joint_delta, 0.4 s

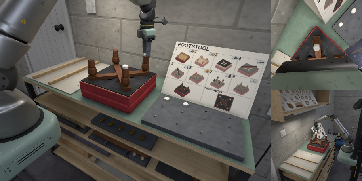R joints 12 37 -5 77 2 64 28, 629 -162 223, 3 -2 -100, -70 -71 0, 48. Torso joints 510. Base. Camera -91 -503 457, 75 42 -51, 50 -87 2

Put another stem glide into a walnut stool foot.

R548496502468501538426500
